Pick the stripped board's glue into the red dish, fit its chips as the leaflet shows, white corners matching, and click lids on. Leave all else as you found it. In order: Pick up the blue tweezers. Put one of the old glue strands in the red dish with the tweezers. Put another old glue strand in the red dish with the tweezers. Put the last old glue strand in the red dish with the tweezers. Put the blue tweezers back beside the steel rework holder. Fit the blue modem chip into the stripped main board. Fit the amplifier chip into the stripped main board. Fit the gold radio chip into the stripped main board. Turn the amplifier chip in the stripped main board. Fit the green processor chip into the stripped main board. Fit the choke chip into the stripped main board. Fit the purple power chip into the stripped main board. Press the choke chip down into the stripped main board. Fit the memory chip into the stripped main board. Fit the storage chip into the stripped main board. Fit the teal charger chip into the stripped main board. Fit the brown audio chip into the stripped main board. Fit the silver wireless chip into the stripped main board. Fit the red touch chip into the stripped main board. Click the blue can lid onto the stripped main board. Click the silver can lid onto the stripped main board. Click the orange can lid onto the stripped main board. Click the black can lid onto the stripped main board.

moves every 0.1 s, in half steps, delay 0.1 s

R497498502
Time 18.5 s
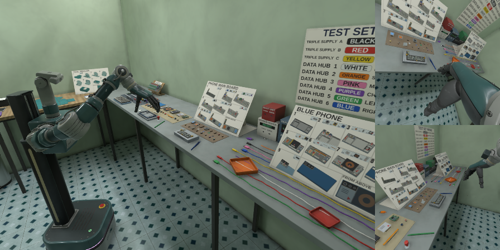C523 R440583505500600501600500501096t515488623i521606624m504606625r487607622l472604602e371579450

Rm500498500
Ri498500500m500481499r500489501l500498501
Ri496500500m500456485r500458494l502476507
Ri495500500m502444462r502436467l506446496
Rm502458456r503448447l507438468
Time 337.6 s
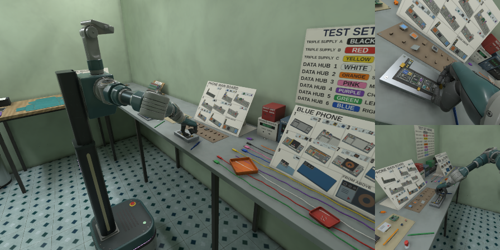C523 R496632523504600504587495550004t518533606i518561608m506544574r490540566l478539559e462555431

hold
hold
hold
R506498501t500502501i500498500
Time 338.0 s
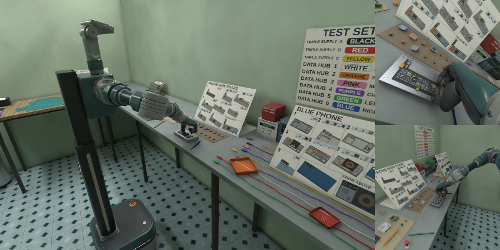C523 R496632523504600504587495550004t518533606i518561608m506544574r490540566l478539559e463555431

R519496504t500502500i500497499m500500499r500500499l501500499
R543496508i500498500m500500501r500500501l501500500
R562498513502498499500t500500499m499500500
R583502516t500501499i500498499m500500498r500501499l500500499
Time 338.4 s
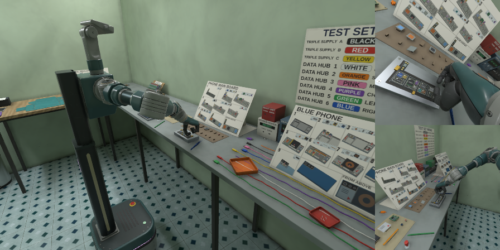C523 R502631524504600504586495550001t518535606i518559608m507543574r490540566l479539559e465555433

R593502517t500500501i500499500m500500501r499500500l500500501
R599502518500498500500t500501500i500498499m500500499r500500499l500500499
R599502518t500501501i500499501m500500502r500500501l500500501e533488545
R596502518502498499500t500501499i500499499m500501500e533488550
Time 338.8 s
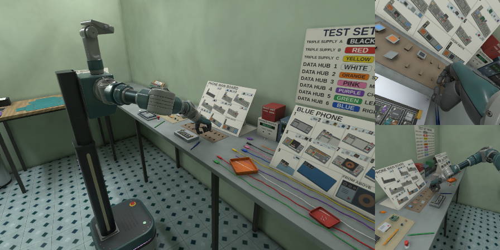C523 R522632527503600504586495551000t518535606i518558607m506543573r490540565l479539559e472553442

R589502515t500502499i500498499m500500498r500500498l500500498e532488551
R571504512t500499500i500499500m500500501r499500500l500499500
R553504509t500501500i500498500m500500499r500500499l500500499
R526512505m500500498r500501498l500500498
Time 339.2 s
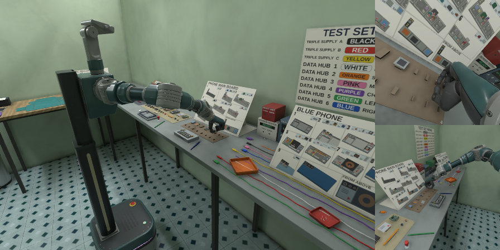C523 R538633530503600505585495552000t518537605i519556607m506543573r490540565l479539558e476551449

R508514502t500501501i500501501m500500501r500500501l500500501
R497512499i500502501
hold
hold
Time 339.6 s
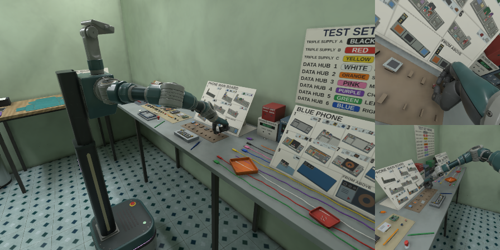C523 R541635530503600505585494552000t518537606i519557608m506543573r490540565l478539559e478552452

hold
Rt500497500i500502500
hold
hold
hold
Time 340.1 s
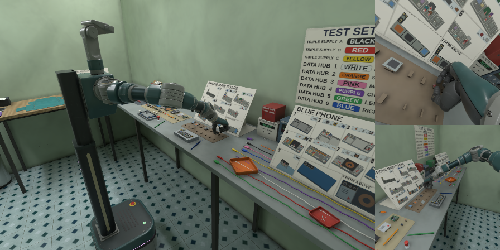C523 R541635530504600505585494552002t518535607i519559608m506543574r490540566l478539560e478552452

Rt500502499i500498499
Rt500503499i500497499m500500498r500500498l501500498
Rt500502499i500499499m499500500r500500499l501500500
Rt500502499i500499499m500500498r500500498l500500499
Rm500500497r500501498l500501498
Rt500501500i500499500r500500497l500500498
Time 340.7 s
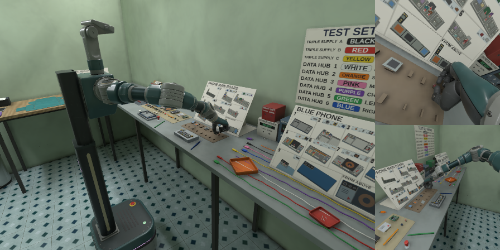C523 R541635530504600505585494552000t518537605i519557607m506543572r490540564l478539558e478552452

Rm500500497r500500497l501501498
Rr500501498l500501498
Rt500499501i500501501m500499503r500500502l500500502
Rt499496501i499504501m500500505r500501503l500499503
hold
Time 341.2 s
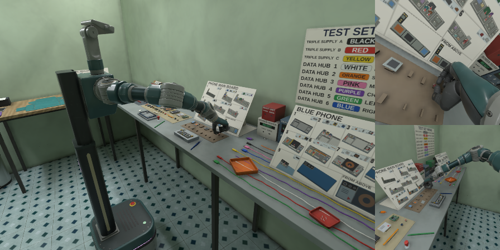C523 R541635530504600505585494552000t518537606i519558608m506543572r490541564l478539558e478552452

Rt500497500r500500502
Rt500499500l500500501
Rt500502500i500497500
Rt500502499i500497498m500500499l501500500
Rt500502500i500498500m500501500
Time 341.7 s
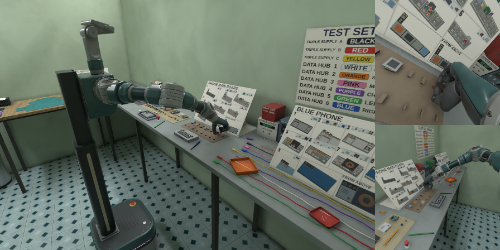C523 R541635530504600505585494552000t517535606i518559608m506543574r490541566l478539560e478552452

Ri500499499m500500499
Rt500501500i500498500m500500498r500500498l500500498
Rt500500501i500499500m500500501r500500501l500500501
Rt500500499i500499500m500500501r500499500l500500501
Rt500500501i500501500r500500501
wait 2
R497500502500498500500
R496504505t500500499
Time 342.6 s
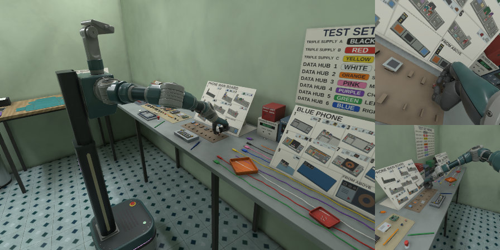C523 R541635530504600505585494552000t518536607i519558607m507543574r490540566l479539560e478552452

R496508505500498500500
R496508505502496499500
R497508502
R496506500
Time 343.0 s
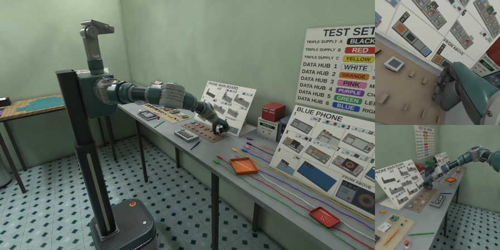C523 R541637531504600506584494554000t517537606i519558607m507543574r490540566l479539560e478553453

Rt500500501
R496502500t500499501
hold
Rt500498502
hold
R497500499
R497496499
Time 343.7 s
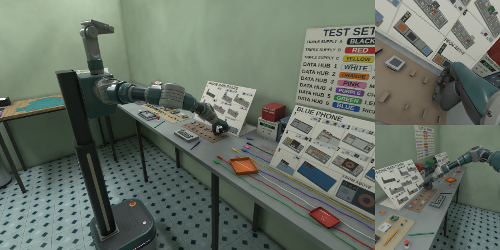C523 R541638531504600506584494554000t517537605i519558607m507543574r490540566l479539560e478553453

R497496499t500498502
R496496500t500498502
R496498500t500499500
R496502500
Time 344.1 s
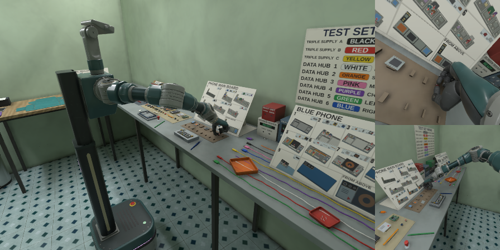C523 R541637531504600506584494554000t517536607i519558607m507543574r490540566l479539560e478553452

R496504500t500501499
hold
Ri500500501
R498500501
hold
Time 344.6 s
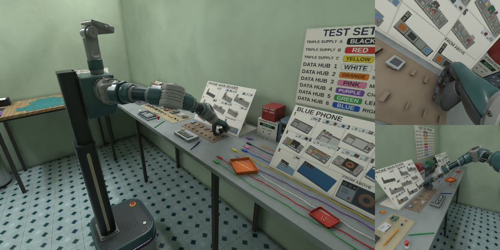C523 R541638531504600506584494554000t517536607i519557607m507543574r490540566l479539560e478553453

hold
R497498499t500502499i500499500m500500498r500500499l500500498
R496494500m500500497r500500497
Ri500498499m500500497l500500497
Rm500500498
R498498501t500500499i500501500l501500499
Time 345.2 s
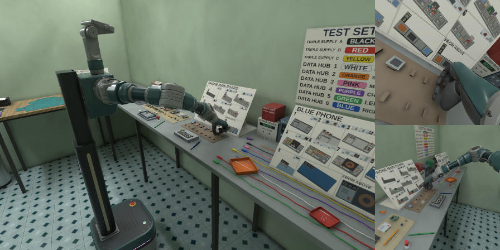C523 R541637531504600506584494554000t517538606i519555607m507543571r490540563l479539557e478553452

Rt500498500i499503501m500500502r500500502l500500502
Rt500496501i499504501l500500502
hold
Ri500502500m500500502r500500502l500500501
Rt500501500i500499500
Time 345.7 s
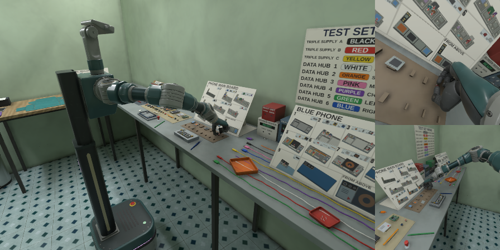C523 R541637531504600506584494554002t517535606i518559608m507543573r490540565l478539559e478553452

Rt500503499i500497499m499500500r499500500l501500500
Rt500502500i500498500m500500501r499500500l501500501
Rt500502499i500499499m500500499r500500499l501500500
Rt500500501i500500501m500500501r500500501
Rt500500499i500499500m500500499r501500500
Ri500498500m500500498r500500498l500500498
R497500499t500500501i500499500m500500501r500500501l500500501
R497504499t500500501i500501500r500500501l500500501
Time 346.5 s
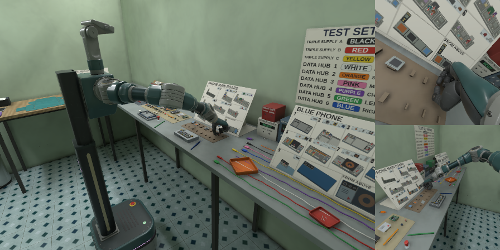C523 R541637531504600506584494554000t517536605i519557608m506543572r490540565l479539558e478553452

Ri500501500r500500501
hold
R497500502
hold
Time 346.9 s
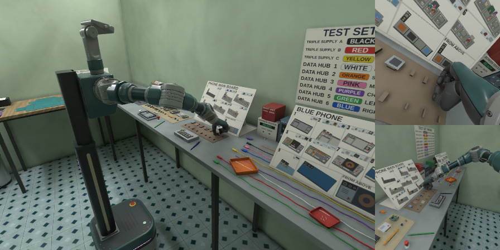C523 R541638531504600506584494554000t517537606i519558608m506543574r490540566l479539560e478553453

hold
R497498502
R497494502
R496494500
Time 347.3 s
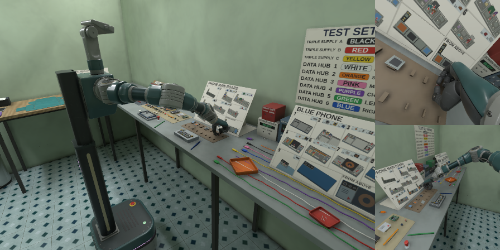C523 R541637531504600506584494554000t517537606i519558608m506543575r490540566l479539560e478553453

Rt500497500i499502500
hold
hold
Ri500501500
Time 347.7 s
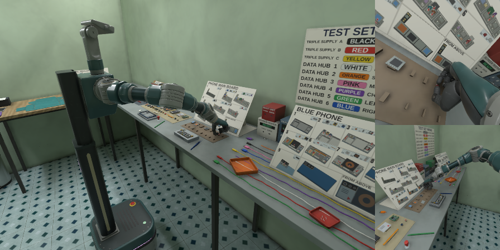C523 R541637531504600506584494554001t517535606i518559608m506543575r490540566l479539560e478553452

Rt500502500i500498500
Ri500498499m500500499r500500499l500500499
Ri500498500r499500500l500501500
Ri500499499r500500499l500500499
Rt500501499i500499499m500500498r500500498l500500498
Rt500499500i500500501m500500501r500500501l500499500
Rt500500499i500498500m500500499r500500499l501500500
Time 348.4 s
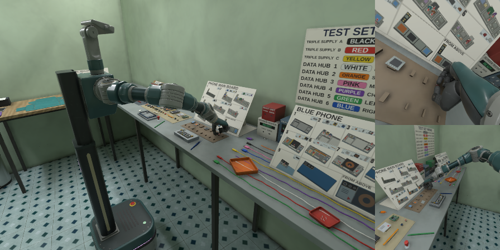C523 R541637531504600506584494554000t517536606i518557608m507543573r490540565l479539559e478553452

R497502499m500500498r500501498l501501499
R497506499t500500501i500500501m500501501r500500501l500500501
Rt500500501i500501500
Rr500500502
Ri499502501
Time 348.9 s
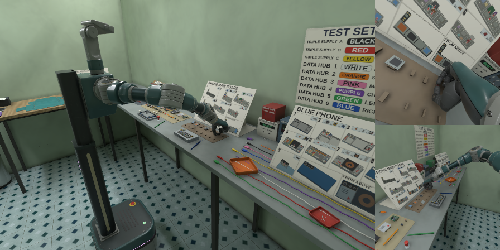C523 R541638531504600506584493554000t517536606i519556607m507544574r490540566l478539559e478553452

hold
Ri499502502
hold
R497500502t500500501
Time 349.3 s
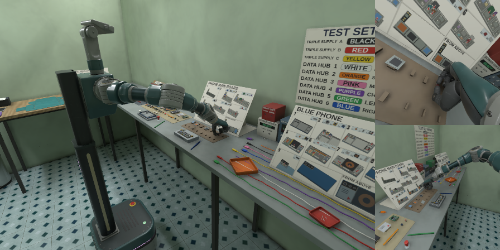C523 R541638531504600506584493554000t517536606i519557607m507544574r490540566l478539560e478553452

R497496502
Rt501500501
hold
Ri500500499
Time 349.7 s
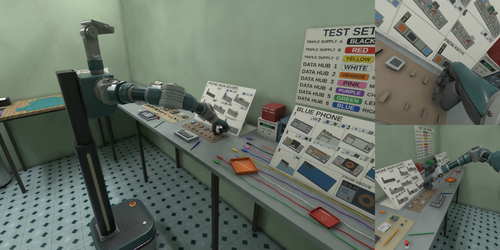C523 R541637531504600506584494554000t518537607i518558609m507544574r490540566l478539560e478553452

R497502499i500499499
R498504501
Rt499500500
Rt499499500
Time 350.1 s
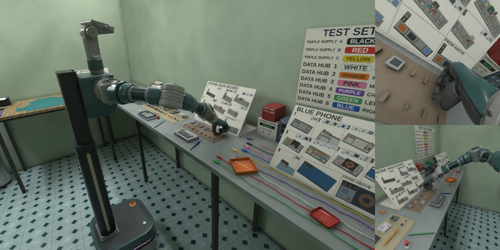C523 R541637531504600506584494554000t518537606i518558608m507544574r490540566l478539560e478553453

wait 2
R497498499
R496494498t500499501
hold
R496496500t500497501i500502500
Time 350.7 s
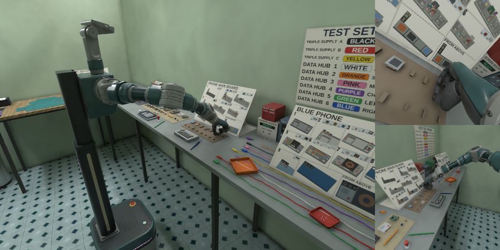C523 R541637531504600506584494554000t517536606i518558608m507544574r490540566l478539560e478553452

Rt500498500
hold
R496498500t500501500i500499500
Rt500503499i500497499m500499499r500500499l501501499
Rt500502500i500498500m500499500r500499500l501500500
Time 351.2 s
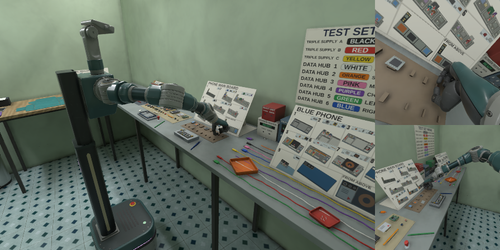C523 R541637531504600506584494554002t517535607i518559608m507544574r490540566l478539560e478553452

Rt500502499i500499499m500500499r500500499l500500499
Rt500500501i500500501m500500501r500500501l500500501
R498502501t500500499i500498499m500500499r500501500l500500499
R498506501t500500499m500500498r500500498l500501498
Rt501500500i500501500m499500500r499500500l501500500
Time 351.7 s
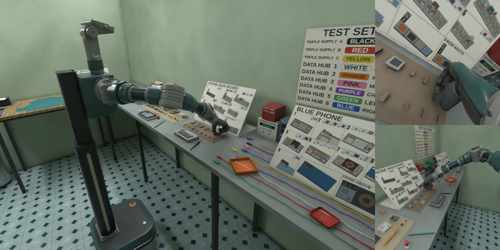C523 R541638531504600506584494554000t517537605i519556607m507543573r490541565l479539558e478553452

Rt500500501i500501501r500500501l500500501
R496500500m500500502
Ri500501501
hold
R496498500t500499502i499501501
R496494500t500498502
R498486497
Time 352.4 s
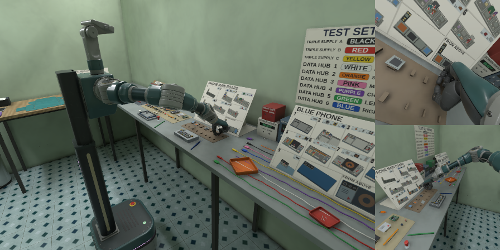C523 R541637531504600506584494554000t517537606i518557608m507543574r490541566l478539559e478553452

R504478491
R506476487t500500499i500500499
R506480487
R505484490
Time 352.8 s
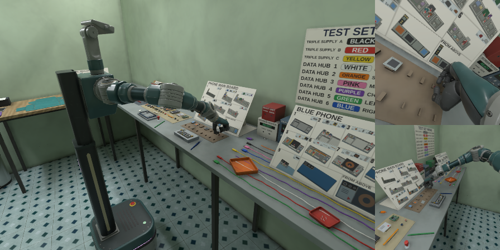C523 R542634530504600506584494554000t517536607i518558608m507543574r490541566l478539559e477552451

hold
hold
hold
R497508502500498500500t500497500i499503500
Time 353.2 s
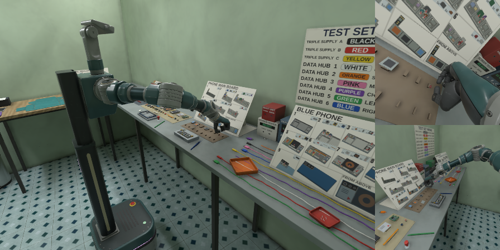C523 R543632528504600506584494554000t517536606i518558608m507543574r490541566l478539559e477552450

R497516502500496500500
R497520502500494500500i500502500
R496516500
R496508500500498500500
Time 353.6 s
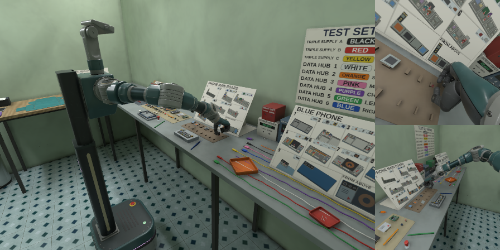C523 R543636528503600506582494557004t517533606i518560608m507543574r490541566l478539559e477553451

hold
hold
R495508503
R493516504500498500500
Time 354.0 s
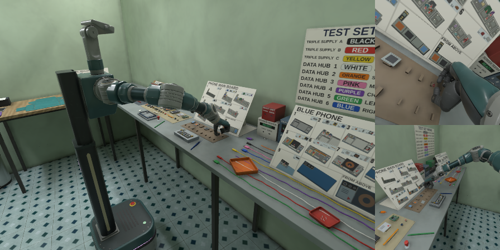C523 R543637529503600506582494557004t517533606i518560608m507543574r490541566l478539559e477553451

R495520503
R497514502
R497508502
R496506500498500501500
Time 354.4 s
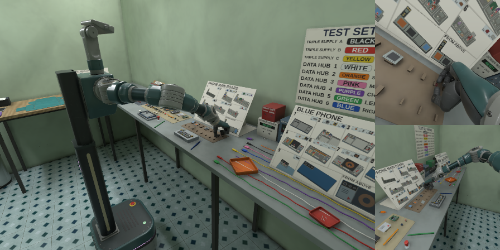C523 R542639529503600506582494558003t517534605i518560608m507543574r490541566l478539559e478554452

Rt501499501
hold
Rt501499502
Rt501504502i500496501
hold
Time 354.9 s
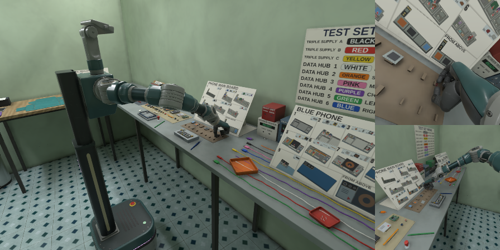C523 R542639529503600506582495558002t517534606i518560608m507543574r490541566l478539559e478554453

Rt500504501i500495501
Ri501495500
Rt500496500i500497500
Rt500499499i500498499m500500499r500500499
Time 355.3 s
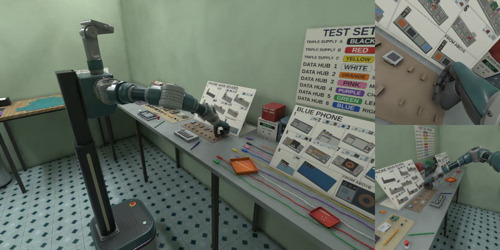C523 R543639529503600506582494558000t517537606i519555608m507543574r490541566l478539559e478554453

Rt500501498i500498498m500500497r500500497l501500497
R494506499
Rm500500497r500500497
Rt500502500i500498500m500500497r500500497l500500498
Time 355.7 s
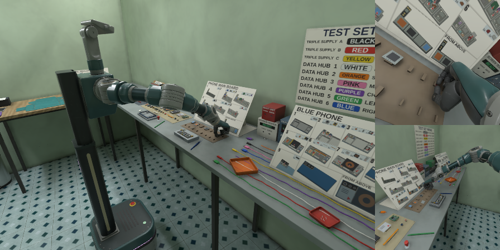C523 R543639529503600506582494558000t517536605i519555607m507543571r490540563l479539557e478554453

hold
Rm500500497r500500497l500501498
hold
hold
R494498499m500501499r499501499
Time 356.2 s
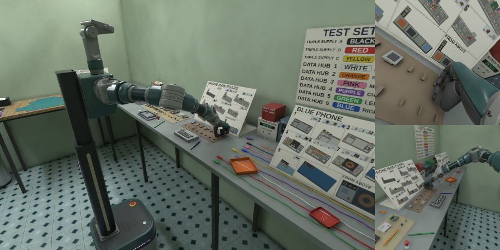C523 R543639529503600506582494558000t517536605i519555607m507544568r490540560l479540554e478554453

R494490499t500501500e497492499
R494482499m500500501r500501501e499490498
R496474500l500500501e498490497
Rt501501500r500500502e499494498
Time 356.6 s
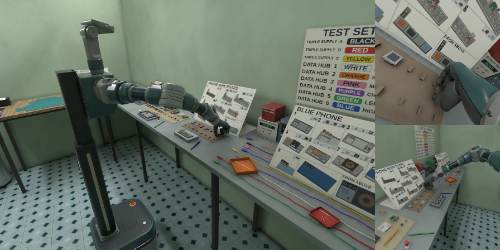C523 R542637529502600506582495558000t517536606i519555608m507544568r490541560l479540554e478552452

Rm500500502
R497498499l501499501
Rr500500501
Ri500499500
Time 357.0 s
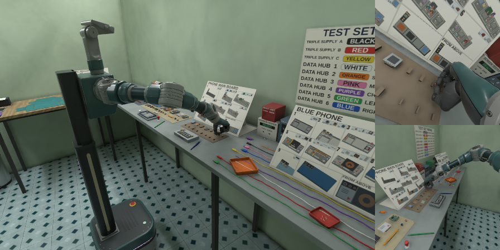C523 R542636529502600506582495558000t518536606i519555608m507544570r490541561l479540556e478552452

R497492502r500500501l500500501
R497480502m500500501
R477472498
R443474491499500498500
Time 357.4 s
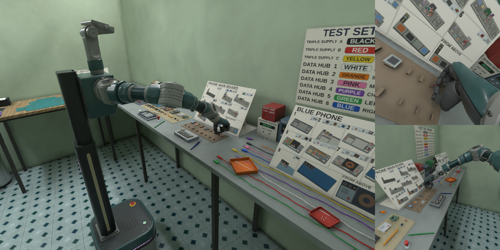C523 R542634529502600506582495558000t518536606i519555608m507544570r490541562l479540557e477551451

R408482485499498498500
R390492482499496498500
R382498482
R381502483498496501500
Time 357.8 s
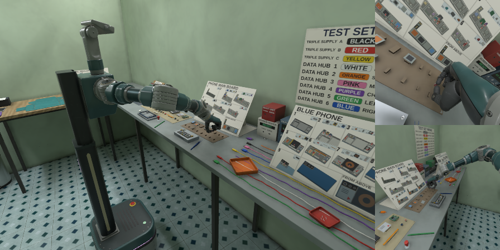C523 R524631526504600505581494559000t518536606i519555608m507544570r490541563l478540557e468553437

R383500483498496501500
R391500483498496501500
R409500486500496500500
R432502489i500498499
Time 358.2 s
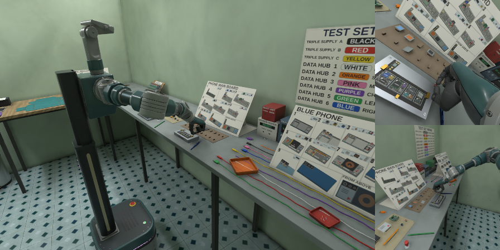C523 R502631522504600504579494561000t518536606i519555608m507544570r490541563l478540557e460555428

R456506494
R475510497
R488510500
hold
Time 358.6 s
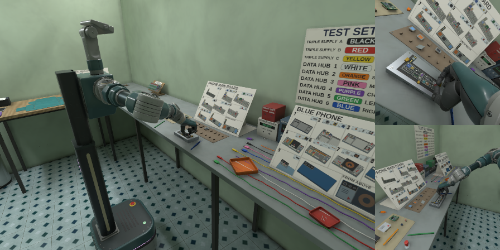C523 R494632521504600505579494561000t518536606i519554608m507544570r490541563l478540557e458556427

hold
hold
R497502499498492501500
R498504501498488501500
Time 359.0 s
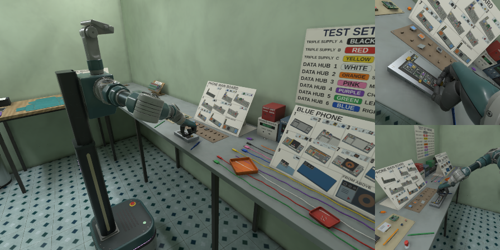C523 R494633521504600505579494561000t518536606i519554608m507544570r490541563l478540557e458556427

R500504500500490500500t499501499
hold
Rt500501500i500499500
Rt501500500i500501500
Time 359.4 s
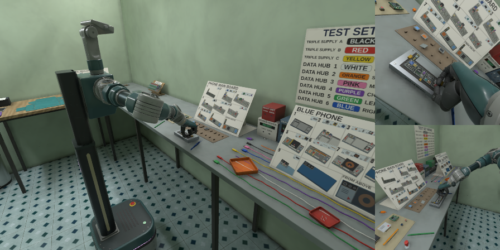C523 R495634520503600504575495566000t517536606i519554608m507544570r490541563l478540557e458556426

Rt501499500i500502500
Rt501497500i500503500
Rt500496500i499506500m500500501r500500501l500500501
Rt499498500m500500502r500500502l500500502
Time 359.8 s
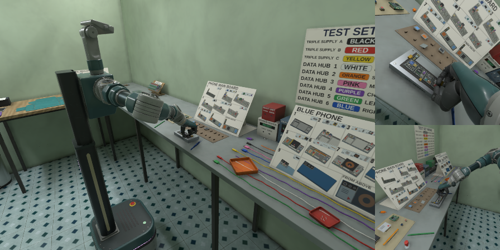C523 R495634521503600504575495566001t518535606i519557608m507544571r490541563l478540557e458556426

hold
Ri500501500m499500502r500500502
Rm499500502l501500501
R497498499r500499501
R497492499m500500501
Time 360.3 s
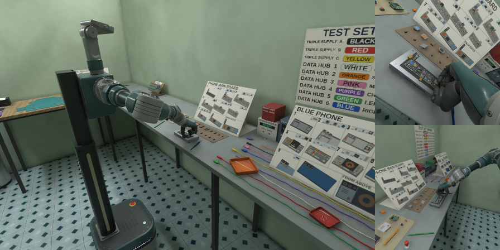C523 R495634520503600504575495566004t517533606i518561608m506544574r490541565l479539559e458556426

R499484498
hold
hold
hold
